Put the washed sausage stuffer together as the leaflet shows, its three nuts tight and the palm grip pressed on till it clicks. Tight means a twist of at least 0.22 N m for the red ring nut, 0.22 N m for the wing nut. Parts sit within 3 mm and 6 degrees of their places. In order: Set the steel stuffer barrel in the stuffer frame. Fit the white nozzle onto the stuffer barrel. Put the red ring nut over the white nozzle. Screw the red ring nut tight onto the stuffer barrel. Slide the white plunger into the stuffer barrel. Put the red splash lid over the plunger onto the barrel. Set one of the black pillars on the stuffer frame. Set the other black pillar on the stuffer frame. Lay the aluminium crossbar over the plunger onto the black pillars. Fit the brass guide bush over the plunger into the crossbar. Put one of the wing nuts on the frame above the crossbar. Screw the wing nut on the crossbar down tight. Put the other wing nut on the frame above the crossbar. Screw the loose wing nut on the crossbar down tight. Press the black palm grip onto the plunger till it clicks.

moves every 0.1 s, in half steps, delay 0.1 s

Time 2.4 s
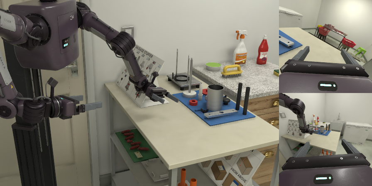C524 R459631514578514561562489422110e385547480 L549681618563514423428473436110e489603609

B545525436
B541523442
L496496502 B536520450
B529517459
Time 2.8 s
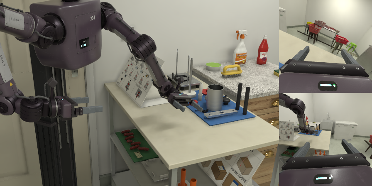C524 R462631508587514547548489413110e383547486 L568681596549514414418473449110e505603599

B521512470
B512508481
hold
hold
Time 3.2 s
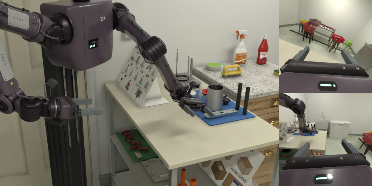C524 R463631505591514539541489410110e383547490 L576681584542514410414473456110e515603590

hold
hold
hold
hold
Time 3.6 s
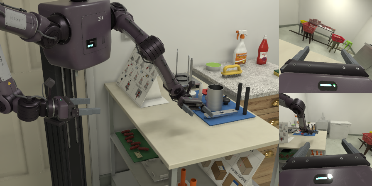C524 R462631505591514540541489410110e382547491 L575680584542514410415473456110e515603591

hold
hold
hold
hold
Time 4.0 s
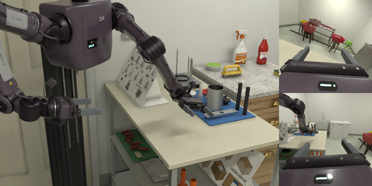C524 R463631505591514540541489410110e383547491 L576680584542514410415473456110e515603591

L503498506507508491500
L511500511516518480500
L518502518525526469500e497532514
L522500524532532459500e498538520
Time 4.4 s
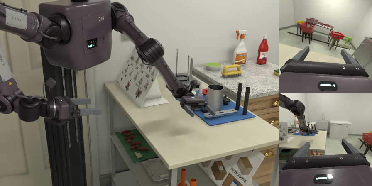C524 R463631505591514540541489410110e383547491 L577680585535518408408486462110e514605591

L523500527537536456500
L523500527537538454500
L522500524535538455500
L520502522535538457500
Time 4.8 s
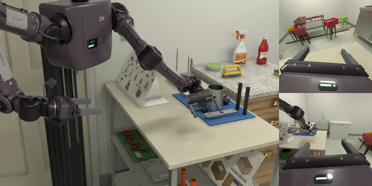C524 R463631505591514540541489410110e383547491 L583681591516537408405531496110e513616597

L516504520537540458500
L514504518536542460500
L514504516536544462500
L512504515536544462500
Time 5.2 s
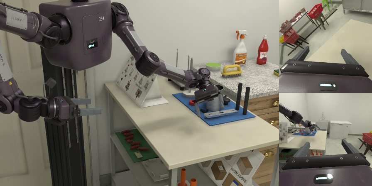C524 R463631505591514540541489410110e383547491 L587682594503556417421552532110e511623601

L512504517534544461500
L512504515534546463500
L510504515534546465500
L510504515534548465500
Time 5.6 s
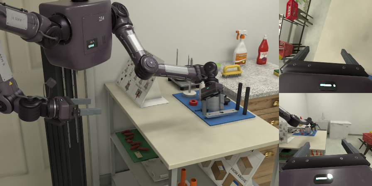C524 R463631505591514540541489410110e383547491 L590683597496577436456556570110e509630609

L510504515536548466500
L510504517536548468500
L512502517533550469500
L514500516533552469500
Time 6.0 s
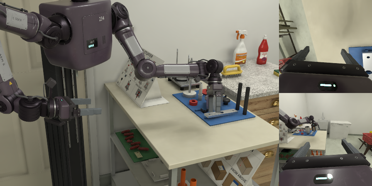C524 R463631505591514540541489410110e383547491 L593684600500593464507536593110e509637620

L512500515533552471500
L512498515533552471500
L514496516533552471500
L516494518533554473495
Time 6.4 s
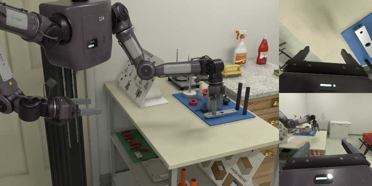C524 R463631505591514540541489410110e383547491 L596684603512599488549505587110e510640633

L516492518533554475500e527494569
L516490516533554475500
L516488518533556475500
L516486520531556477500
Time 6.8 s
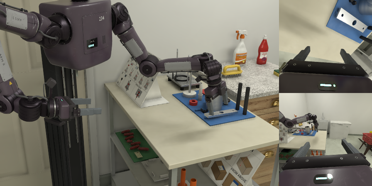C524 R463631505591514540541489410110e382547491 L599682606528596503576476561105e514639644

L516484520530556479500
L518482522530558479500
L517480526530558481500
L515478530528560483500
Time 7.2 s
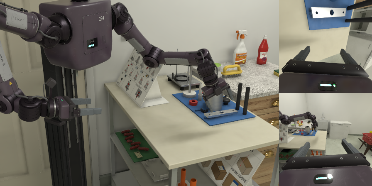C524 R463631505591514540541489410110e382547491 L604679610547588509587453514105e520634662

L513474534526562485500
L508470537526562485500
L508464541526562485500
L507462545526562487500
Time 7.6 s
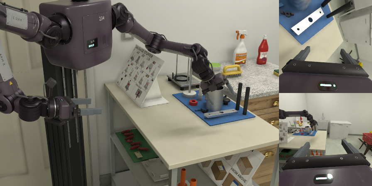C524 R463631505591514540541489410110e382547491 L606673617560580502575445463105e523621682

L507460547523564488500
L505458549524564486500
L505458551524564484500
L506462553522562484500
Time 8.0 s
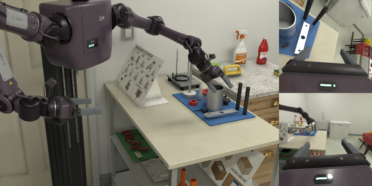C524 R463631505591514540541489410110e382547491 L608665628565574485540450424105e521600700

L508468557522562484500
L510478561524562482500
L511490568526562481500
L508504575526562481500
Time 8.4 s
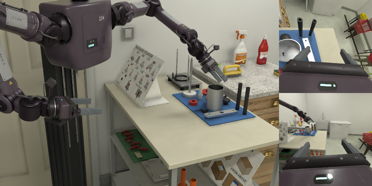C524 R463631505591514540541489410110e382547491 L611659643563570466487466407105e517571708

L501518583526562483500
L493528588528562485500
L480536594528562487500
L468538591525560491500
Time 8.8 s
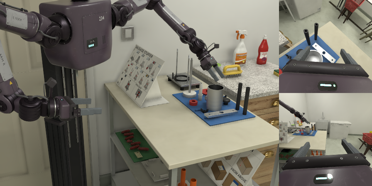C524 R463631505591514540541489410110e382547491 L610665662551572453441489420105e517565707

L468532573521550494500
L474524552514534497500
L485512527508518499500
L493502507
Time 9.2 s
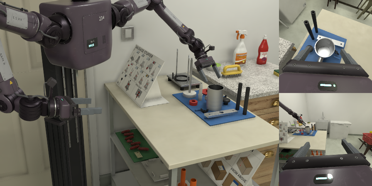C524 R463631506591514540541489410110e382547491 L605671675539576449421500439105e518566707

hold
hold
hold
hold
L496496500
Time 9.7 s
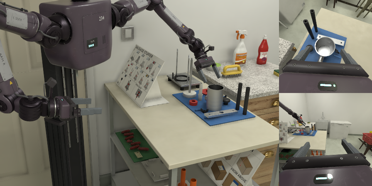C524 R463631505591514540541489410110e382547491 L605671674539576449421500439105e518566707

hold
hold
hold
L500508496
L505520490
